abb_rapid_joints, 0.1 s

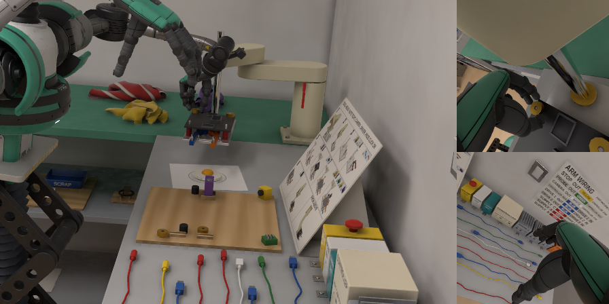R joints 12 98 35 94 97 -95 9, 394 -472 456, 0 0 -100, 100 0 0, 96, tips 15 -12 123, 21 106 124, 4 106 125, -13 107 122, -28 104 102. L joints 107 79 -111 89 -105 114 -30, 368 556 137, 1 0 -100, 80 -60 1, 25, tips 15 -27 124, 24 -67 125, 6 -67 125, -10 -41 66, -22 -39 59. Torso joints 296. Base. Camera 566 -1638 713, -4 95 -31, 99 7 8
T_ROB_R: MoveAbsJ [12.5,97.9,34.8,94.3,97.3,-95.0,8.9], vmax, fine, tool0;
T_ROB_R: g_MoveTo 96.0;
T_ROB_R: Set_thumb [15.0,-12.0,123.1];
T_ROB_R: Set_index [21.1,105.7,124.2];
T_ROB_R: Set_middle [4.0,106.2,125.3];
T_ROB_R: Set_ring [-12.5,106.7,121.6];
T_ROB_R: Set_little [-28.2,104.4,102.2];
T_ROB_L: MoveAbsJ [107.4,79.1,-110.8,88.6,-105.4,114.1,-30.5], vmax, fine, tool0;
T_ROB_L: g_MoveTo 25.3;
T_ROB_L: Set_thumb [15.1,-26.7,124.4];
T_ROB_L: Set_index [23.8,-66.9,125.2];
T_ROB_L: Set_middle [6.0,-67.1,124.9];
T_ROB_L: Set_ring [-9.9,-40.5,66.1];
T_ROB_L: Set_little [-21.7,-39.2,59.1];
Set_torso [296.0];
Set_base [0.0,0.0,0.0];

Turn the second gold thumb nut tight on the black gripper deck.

T_ROB_R: MoveAbsJ [12.5,97.9,34.9,94.3,97.3,-95.1,8.8], vmax, fine, tool0;
T_ROB_R: Set_thumb [14.9,-11.9,123.1];
T_ROB_R: Set_index [21.1,105.6,124.3];
T_ROB_R: Set_middle [3.9,106.2,125.3];
T_ROB_R: Set_ring [-12.6,106.7,121.6];
T_ROB_R: Set_little [-28.2,104.3,102.2];
T_ROB_L: MoveAbsJ [106.5,77.9,-110.5,86.3,-103.5,114.8,-27.3], vmax, fine, tool0;
T_ROB_L: g_MoveTo 18.4;
T_ROB_L: Set_thumb [15.0,-30.0,124.3];
T_ROB_L: Set_index [23.8,-62.9,125.2];
T_ROB_L: Set_middle [6.0,-63.1,124.9];
T_ROB_L: Set_ring [-9.9,-40.6,66.4];
T_ROB_L: Set_little [-21.4,-39.3,58.3];
Set_base [0.0,0.1,0.0];
